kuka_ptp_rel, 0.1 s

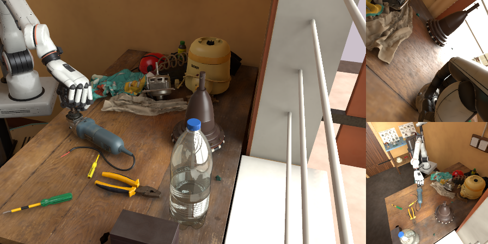R joints 61 0 109 11 39 -68, 373 -487 824, -12 -26 -96, 93 -38 -1, 0, tips 24 55 155, 26 77 157, 9 62 92, -14 59 82, -31 58 74. Torso joints 239. Base. Camera 589 -1586 1511, 14 81 -56, 99 -15 3

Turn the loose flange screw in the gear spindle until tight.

PTP_REL {A1 1.36, A2 0.81, A3 -0.91, A4 3.75, A5 3.35, A6 -9.50}
